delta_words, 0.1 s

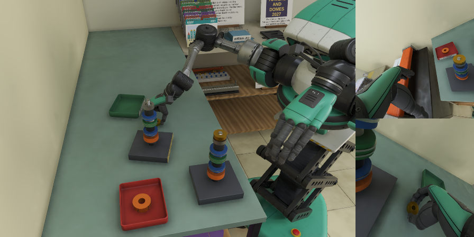R -89 674 897, 0 100 -1, -95 0 30, 28, tips 15 27 124, 25 69 125, 6 70 124, -9 40 60, -21 40 55. L 248 410 465, 0 100 0, 80 0 60, 96, tips 15 12 123, 21 -106 124, 4 -106 125, -13 -107 122, -28 -104 102. Base. Camera 691, 0 59 80, 100 1 0

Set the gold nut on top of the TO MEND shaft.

R right 0 close 15t503531488i497483495m500484494r499501497l500501497 L right 0 B500500500
